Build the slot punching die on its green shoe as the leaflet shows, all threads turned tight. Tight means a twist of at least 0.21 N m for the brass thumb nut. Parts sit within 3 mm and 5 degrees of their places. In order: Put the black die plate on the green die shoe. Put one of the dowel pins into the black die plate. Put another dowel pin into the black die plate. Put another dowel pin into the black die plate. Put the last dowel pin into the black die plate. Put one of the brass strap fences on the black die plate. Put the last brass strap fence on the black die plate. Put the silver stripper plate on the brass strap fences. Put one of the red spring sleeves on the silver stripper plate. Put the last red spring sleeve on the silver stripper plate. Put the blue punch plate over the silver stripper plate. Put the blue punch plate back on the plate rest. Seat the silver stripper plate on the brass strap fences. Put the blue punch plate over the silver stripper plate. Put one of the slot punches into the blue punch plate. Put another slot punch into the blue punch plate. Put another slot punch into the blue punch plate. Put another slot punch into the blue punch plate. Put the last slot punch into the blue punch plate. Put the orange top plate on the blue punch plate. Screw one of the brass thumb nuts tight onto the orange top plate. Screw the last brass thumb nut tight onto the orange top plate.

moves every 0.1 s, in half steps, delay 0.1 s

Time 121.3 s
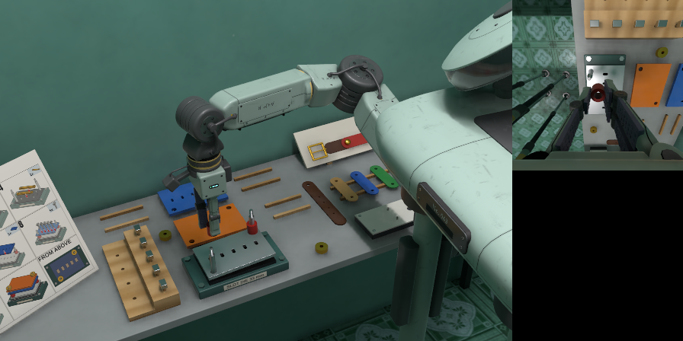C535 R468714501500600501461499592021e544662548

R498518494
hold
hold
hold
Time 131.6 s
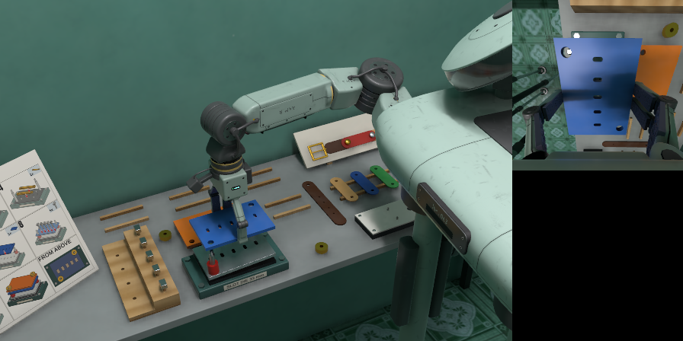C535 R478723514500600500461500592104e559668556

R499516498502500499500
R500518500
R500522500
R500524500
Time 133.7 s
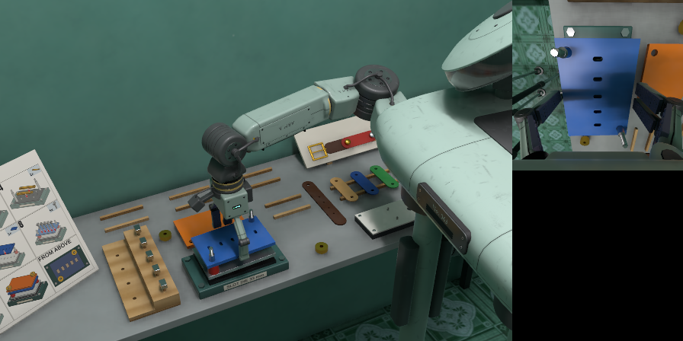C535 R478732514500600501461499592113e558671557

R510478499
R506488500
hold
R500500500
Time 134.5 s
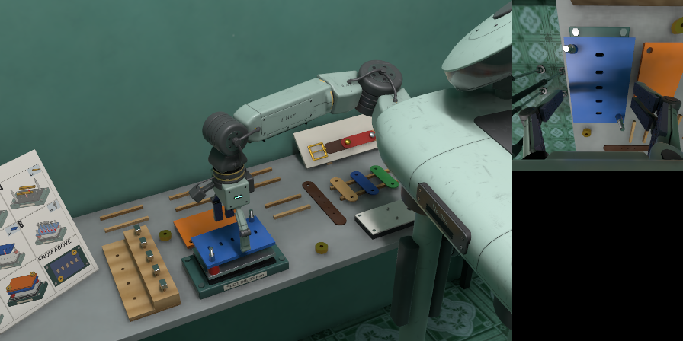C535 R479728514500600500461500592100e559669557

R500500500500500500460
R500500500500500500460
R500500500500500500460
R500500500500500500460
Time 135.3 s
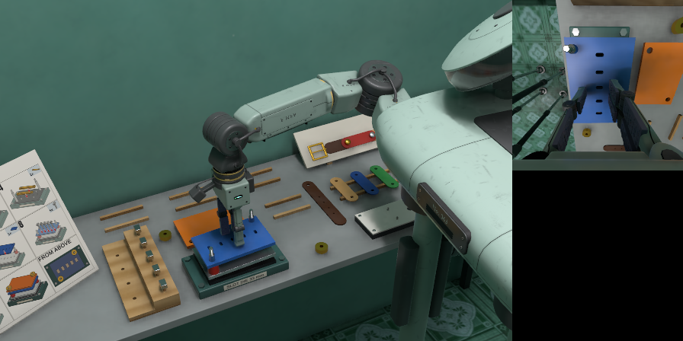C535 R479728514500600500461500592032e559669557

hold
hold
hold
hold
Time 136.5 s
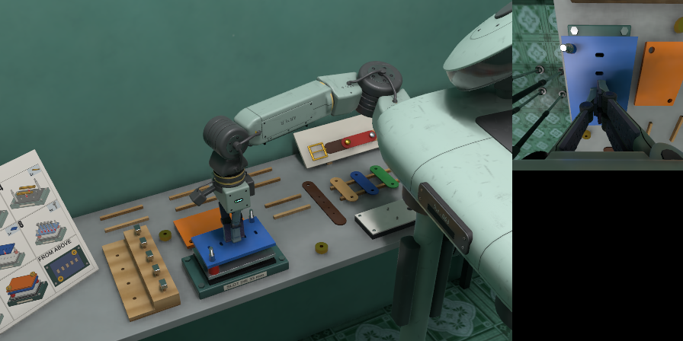C535 R480730514500600501461499592000e559670557

R500542500
R500544500498500501500
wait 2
R498546501
R498548501
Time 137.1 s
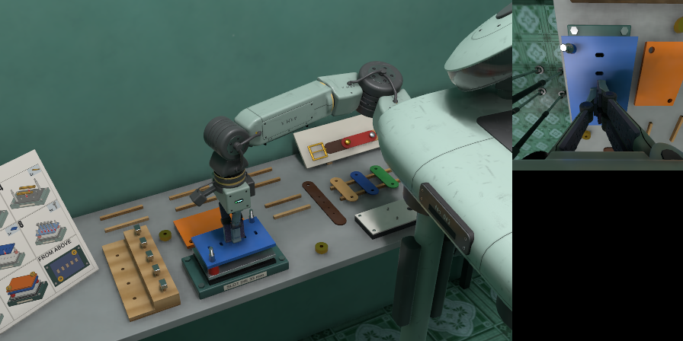C535 R480730514500600501461499592000e558670557

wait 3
R498522501
R498498501498500501524
R494484500
R490474501
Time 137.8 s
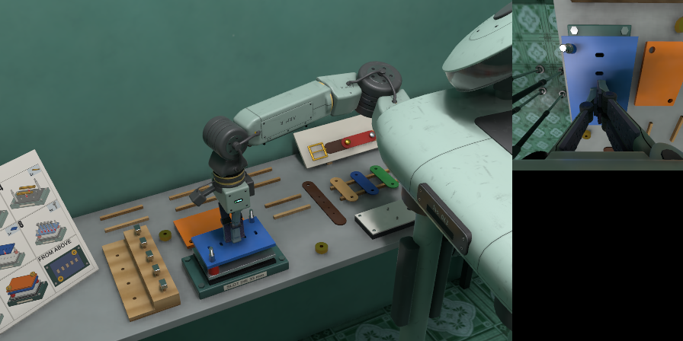C535 R479730514501600500461500592004e558669557

R492480501
hold
hold
hold
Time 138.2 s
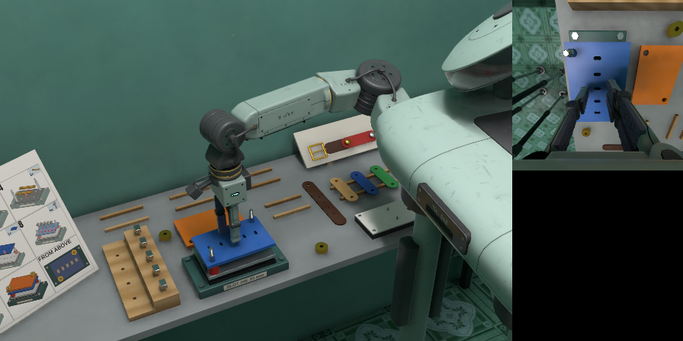C535 R478726514500600500461500592030e558668556

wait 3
R500500500500500500540
R500500500500500500540
R500502500500500500540
R500502500500500500540
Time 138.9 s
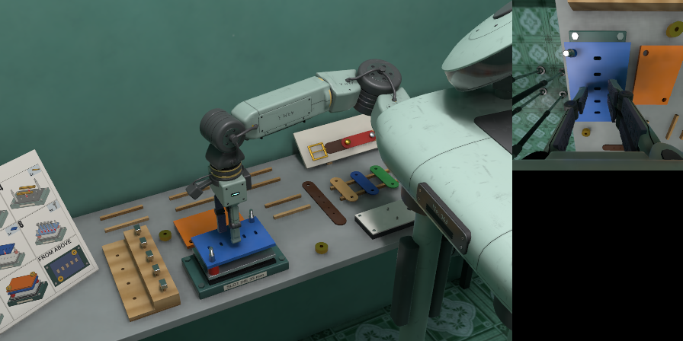C535 R478726514500600500461500592041e558668556

R500502500500500500540
R500500500500500500540
R500500500500500500540
R500500500500500500539
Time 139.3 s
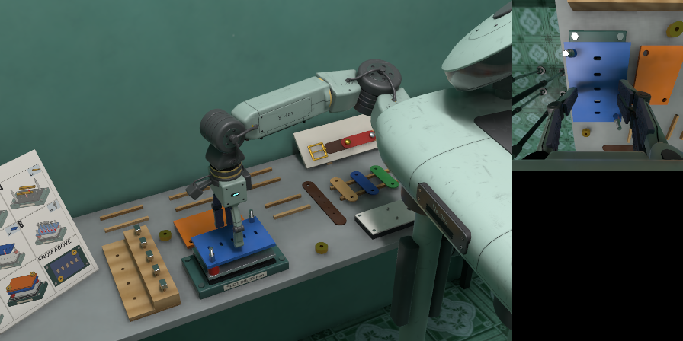C535 R478726514500600500461500592076e558668556

hold
hold
hold
hold
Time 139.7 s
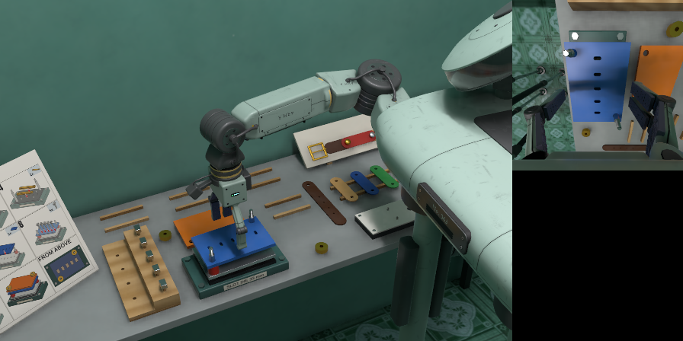C535 R478726514500600500461500592110e558668556

hold
hold
R500518500499500498500
R502534499501500497500
R502540499
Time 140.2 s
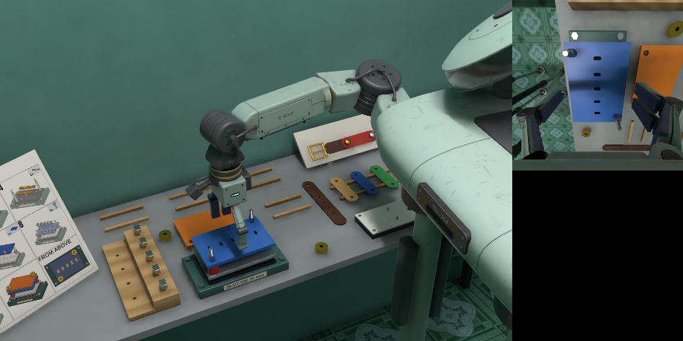C535 R478729514501600500461500592110e557670556

R500534500
R500520500
R500508500
hold
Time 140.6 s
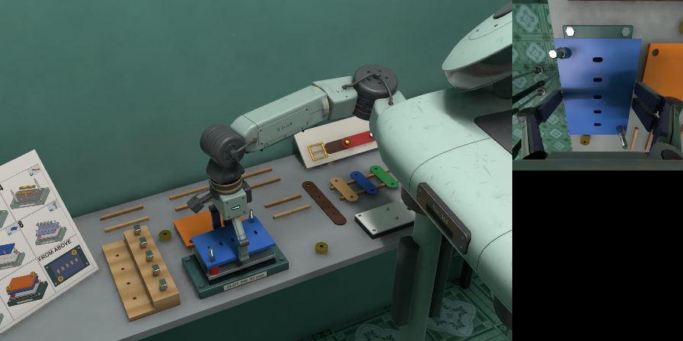C535 R478735514501600501461500592110e557672557

R500500500500500500480
hold
hold
hold
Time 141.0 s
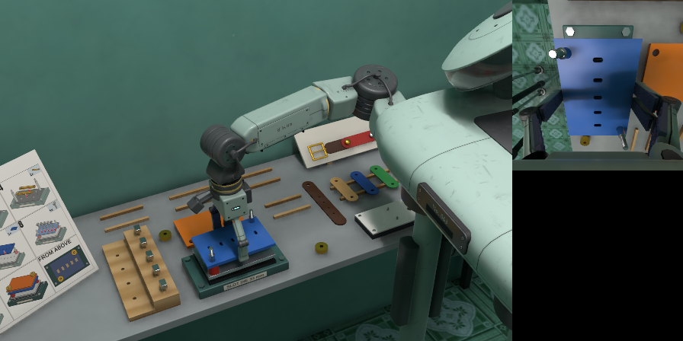C535 R478735514501600501461500592104e557672557

hold
hold
hold
hold
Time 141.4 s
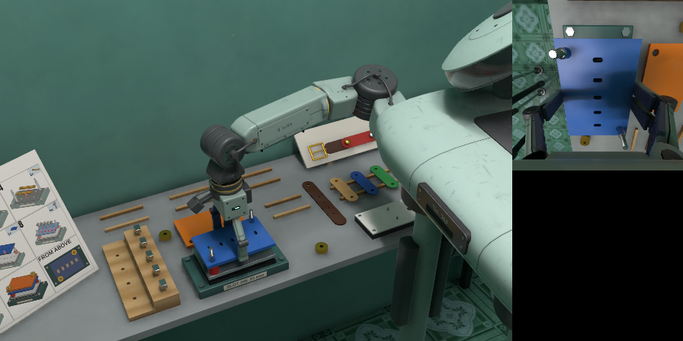C535 R478735514501600501461500592104e557672557

hold
hold
R500496500498500501500
R500490500499500503500
R500474500499500503500
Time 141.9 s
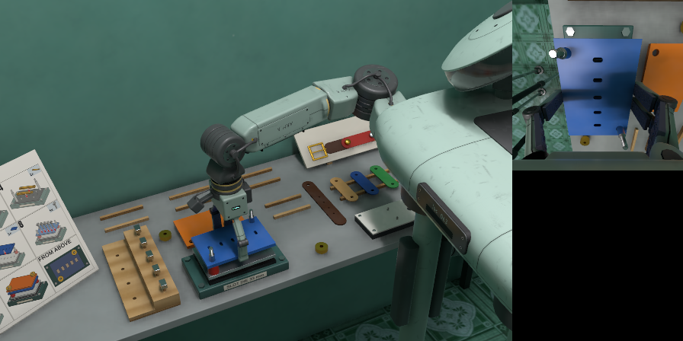C535 R478734514500600500461500592104e558672557

R500460500
R500452500
R500450500
R499452503
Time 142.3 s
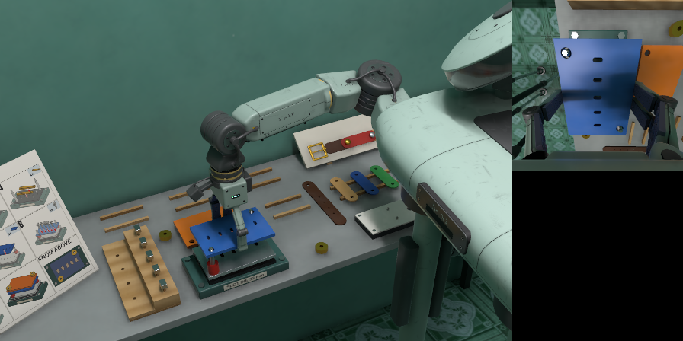C535 R478725514500600500461500592104e558668556

R495458510
R486470534
R474482561
R461498588
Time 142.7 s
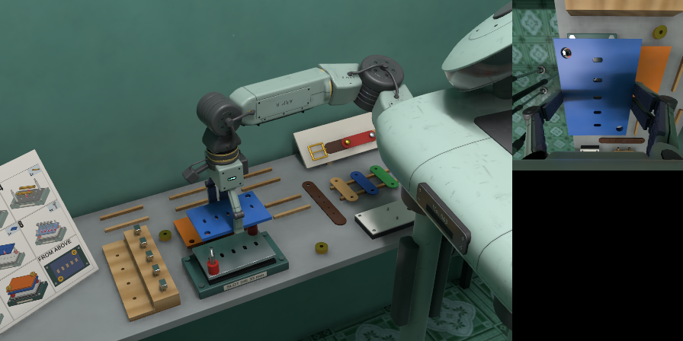C535 R475718521500600500461500592104e559666555

R454510605
R452522610
R452530612
R454536612
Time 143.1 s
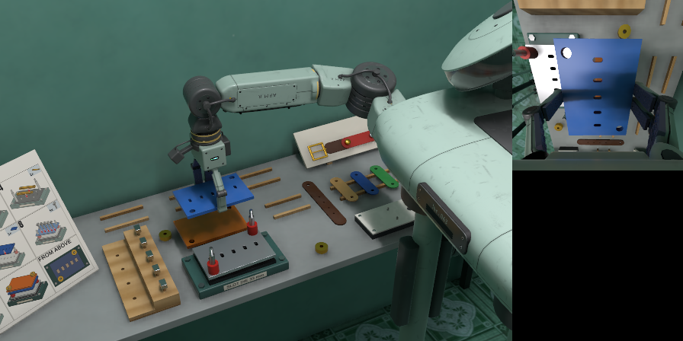C535 R465723544500600499461501592104e554671556

R452542612
R454550605
R456560603
R460570591
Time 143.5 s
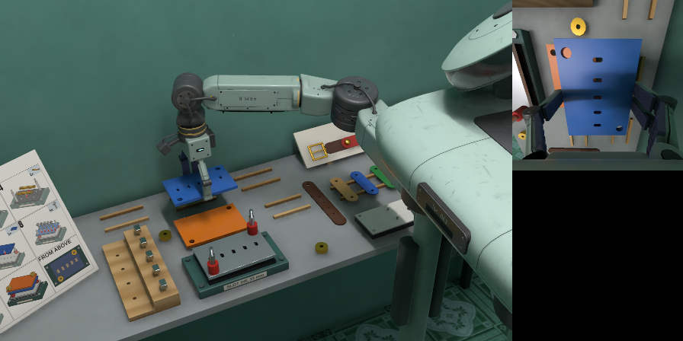C535 R455734567500600499461501592104e544679554

R469576573
R481568544
R492552520
R497530505
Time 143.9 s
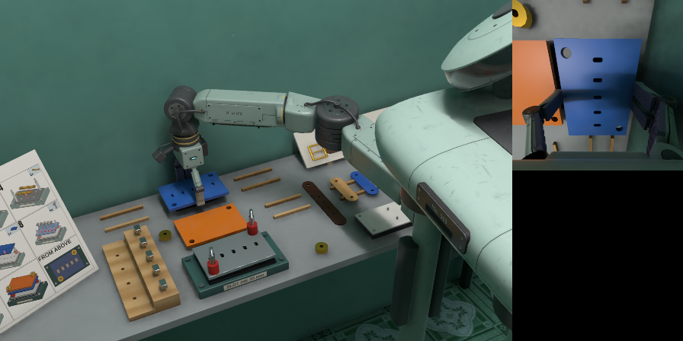C535 R451747578500600499461501592104e538687552

R498514501
R499506498
R499506498
hold
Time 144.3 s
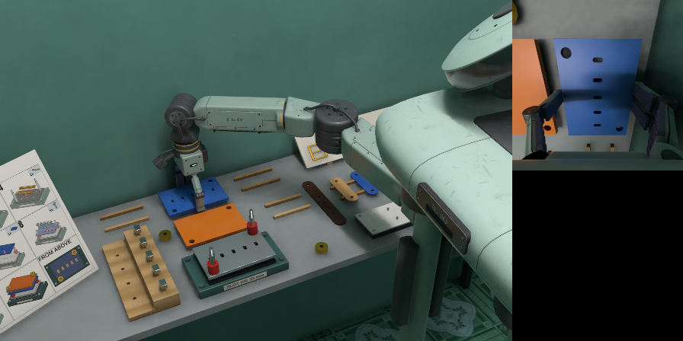C535 R451751578500600500461500592104e538689552

hold
R500502500500500500510
R500502500500500500506
hold
hold
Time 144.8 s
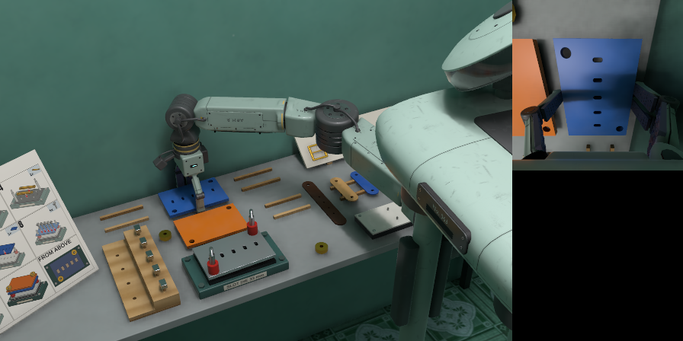C535 R451751578499600500461499592110e538689552

hold
hold
R502480499
R503456497500500500460
R508428487500500500460
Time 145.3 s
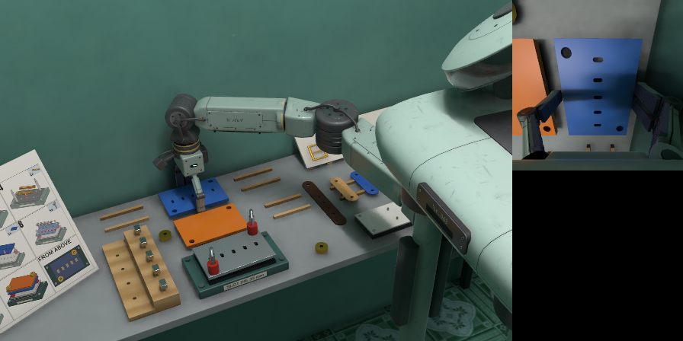C535 R451748578499600500461500592110e538687552

R516414472499500498460
R527412453499500498460
R538416435500500500460
R546430422500500500460
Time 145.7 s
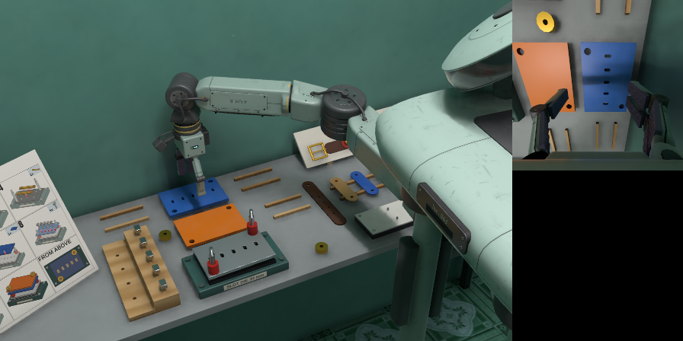C535 R455730570500600500461499592086e546676554

R549442417497500499460
R553454409497500499460
R556462406497500499460e547478510
R557474404497500499460
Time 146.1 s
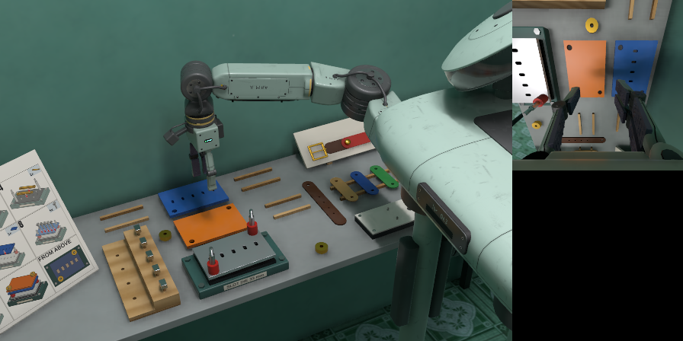C535 R466719552499600501461499592049e557669556

R558484401497500499460
R558498401497500499464
R556510402
R553528405
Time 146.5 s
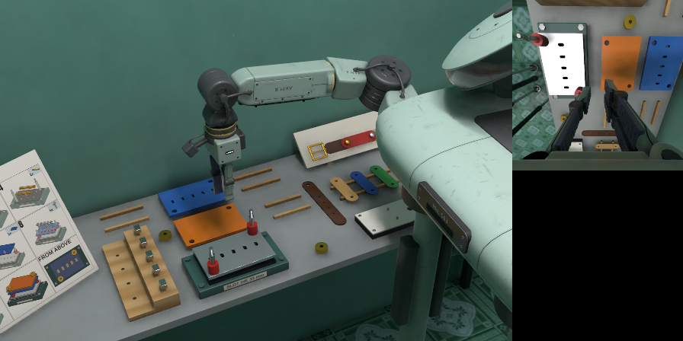C535 R478716531499600501461499592013e565666557

R550544414
R538564431
R525572454
R512564477
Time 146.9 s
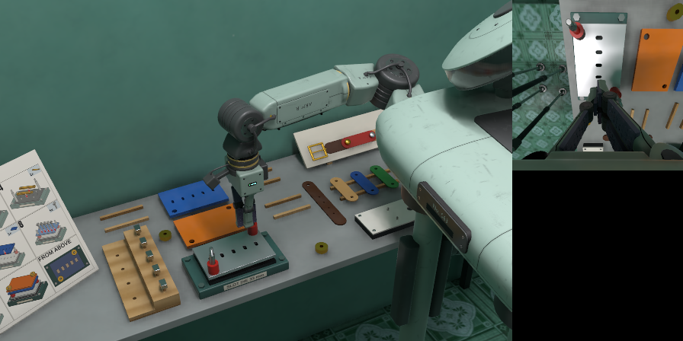C535 R488727515499600500461499592000e567669558

R505548490
R501526497
R500508500500500500500
hold
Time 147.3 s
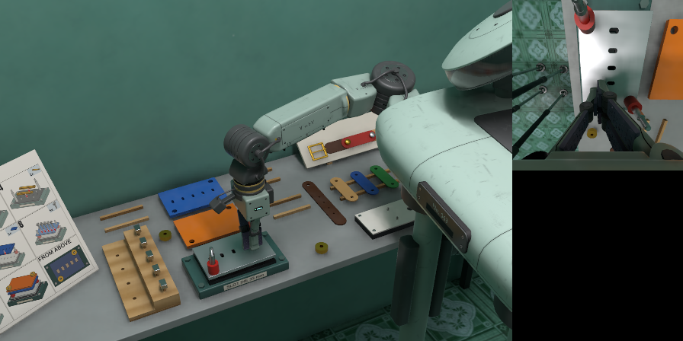C535 R489735513500600500461500592000e567671559

hold
R500500500
hold
R500502500
R500506500
R500512500
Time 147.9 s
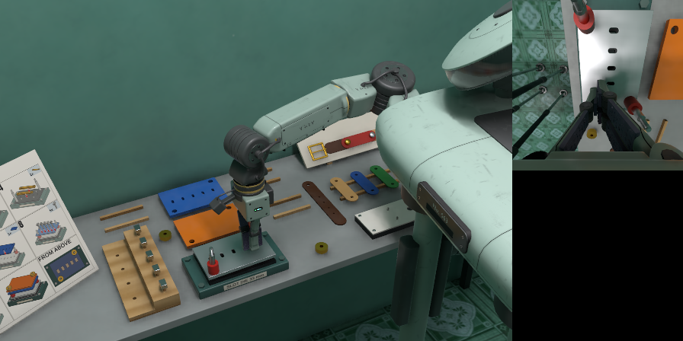C535 R489736513500600500461500592000e567671559

R500516500
R500516500
R500516500
R500518500
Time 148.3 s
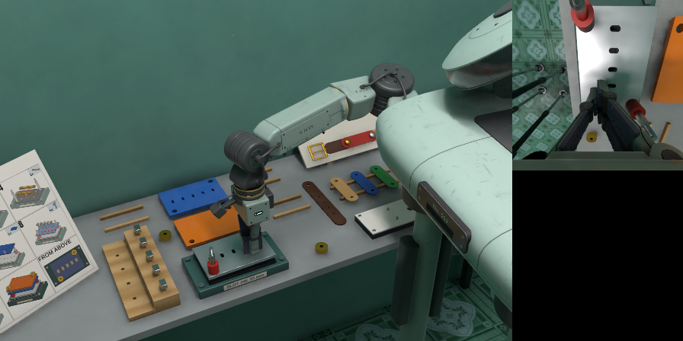C535 R489738513500600500461500592000e566672560

R500526500
R500532500
R498538501
R498542501
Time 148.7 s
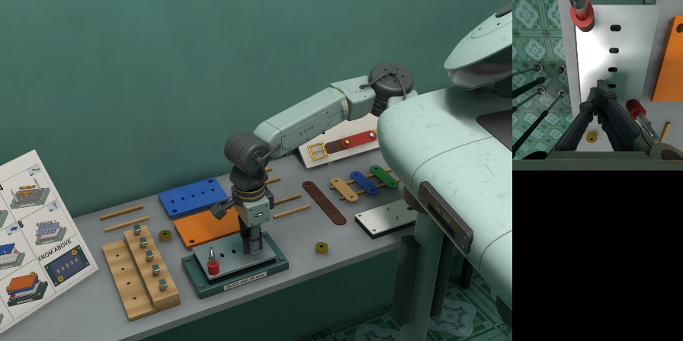C535 R489738513499600501461499592000e566672559

hold
hold
R499498503
R497452505
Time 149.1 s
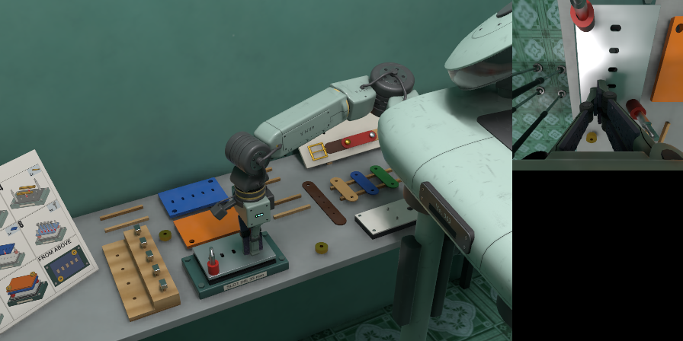C535 R489738513499600501461498592000e566672559

R492406513
R487390523
R471408547
R459436568499500498540
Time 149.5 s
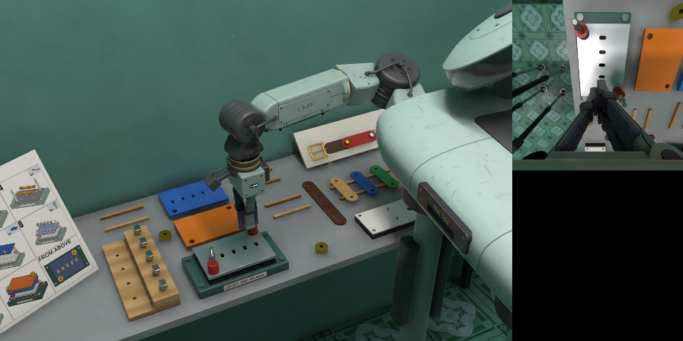C535 R486718518500600500461500592000e567665557

R447464591500500500540
R441494603500500500540
R438520606502500499540
R438536606502500499540
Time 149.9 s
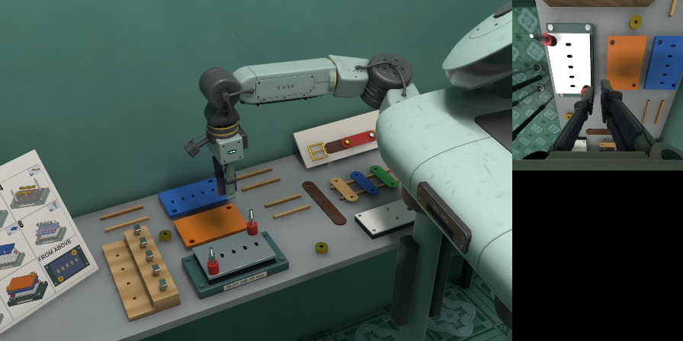C535 R474715539501600499461501592019e561667557

R439548604503500501540
R440558601503500501540
R443564596503500501540
R446570593503500501540
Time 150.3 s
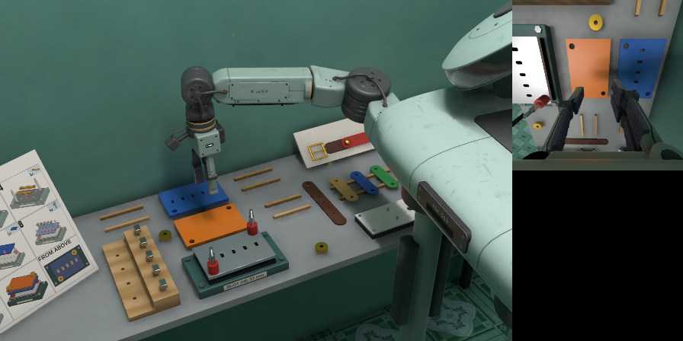C535 R461727561501600499461501592055e550675556

R450576586503500503540
R456576573503500503540
R469562552503500501537
R481548531
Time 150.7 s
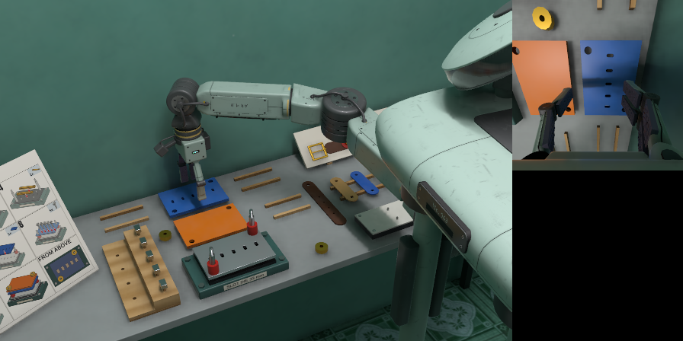C535 R452742576501600499461501592090e539684552

R490526514
R497510505
hold
hold
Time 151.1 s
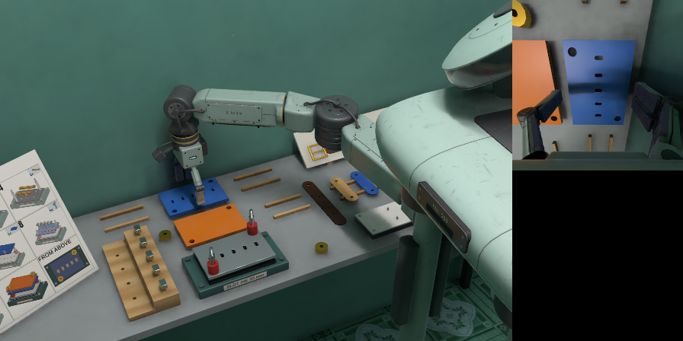C535 R451745578500600500461500592110e538686552

hold
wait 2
R498512501
R496522501
R498528501
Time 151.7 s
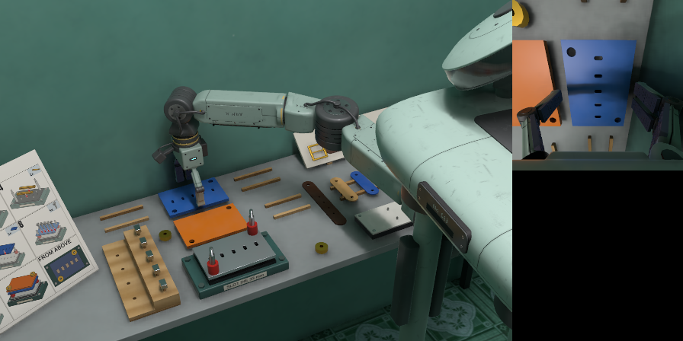C535 R451747578500600500461500592110e537687552

R498522501
R500512500
hold
hold
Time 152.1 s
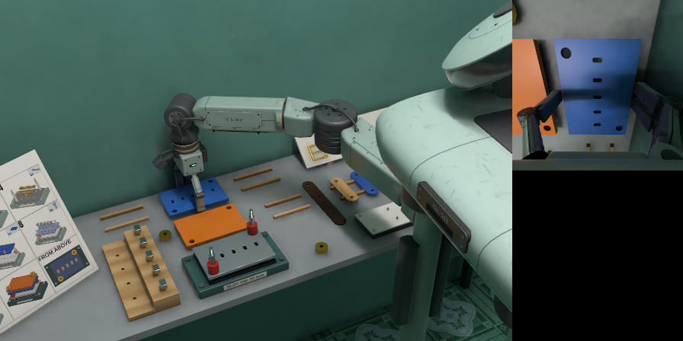C535 R451751578500600500461500592110e537689552

R500500500500500500480
hold
hold
hold
hold
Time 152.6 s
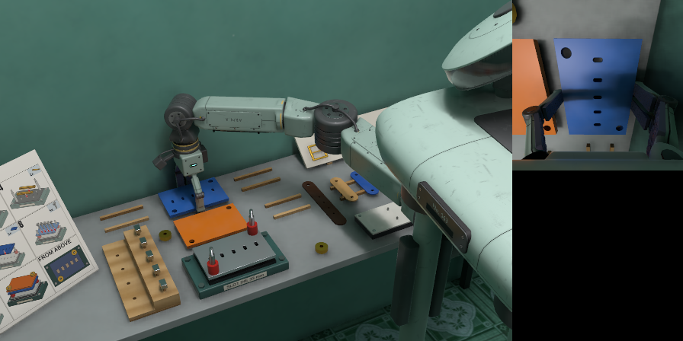C535 R451751578500600500461500592104e537689552

hold
hold
hold
R501478497
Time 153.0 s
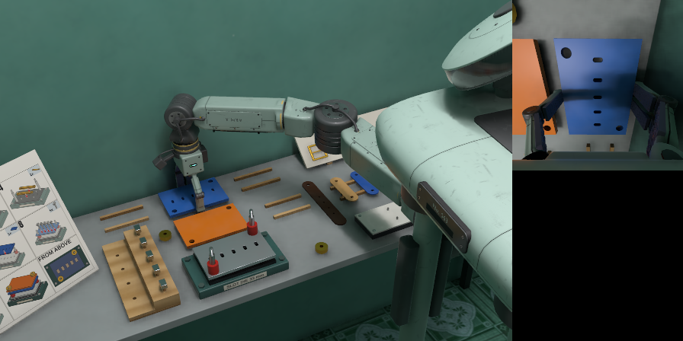C535 R451751578500600500461500592104e537689552

R504452492
R514426470
R524416444
R533420420
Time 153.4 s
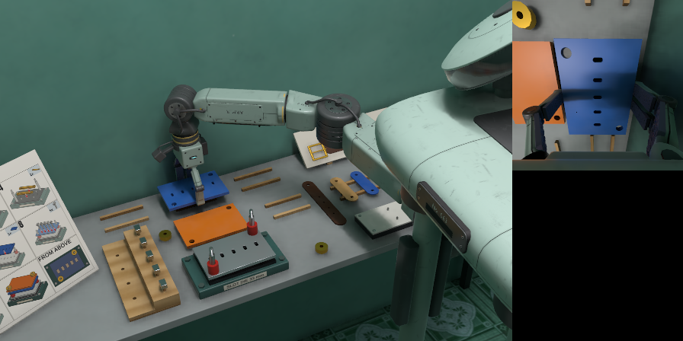C535 R453740574500600501461499592104e542681554

R541430405
R544444397
R547450392e545472509
R548456390
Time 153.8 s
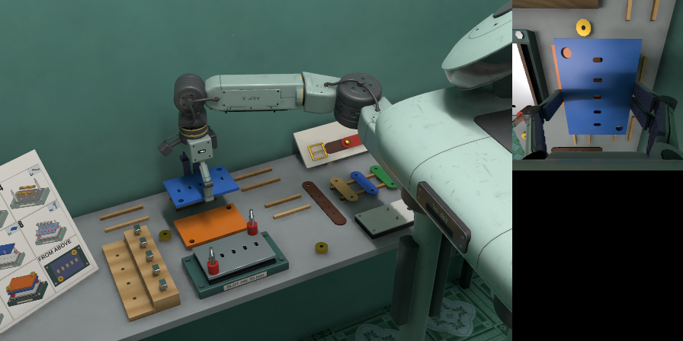C535 R461726553500600501461499592104e553673556

R548464390
R550470387
R548478390
R543492398
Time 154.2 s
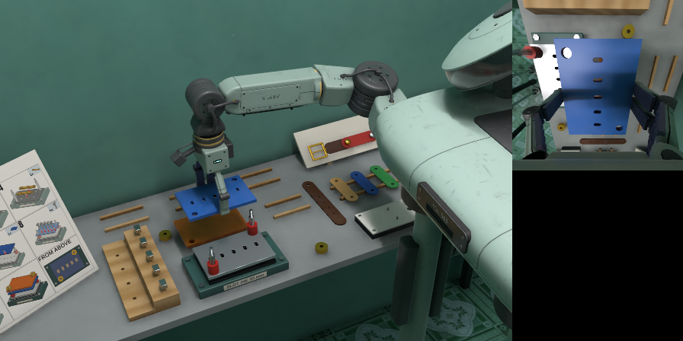C535 R472719530500600501461499592104e558667556

R535504415
R522516445
R509522476
R502518493
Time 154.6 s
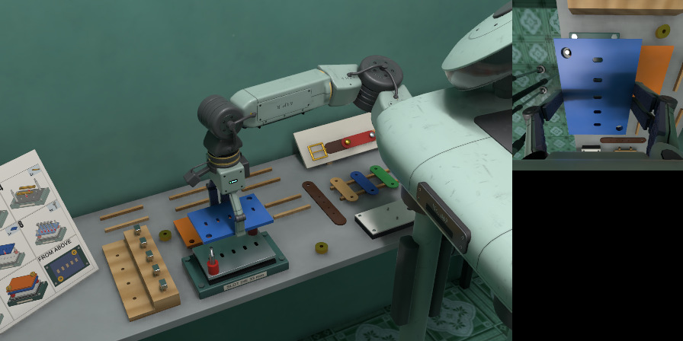C535 R478721515500600501461499592104e558667556

hold
hold
hold
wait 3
R499504498
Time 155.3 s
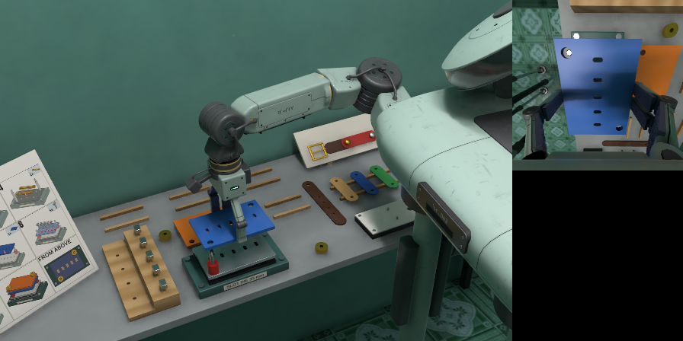C535 R478723514500600500461500592104e558667556

R499510498
R499516498
R502518499
R502522499
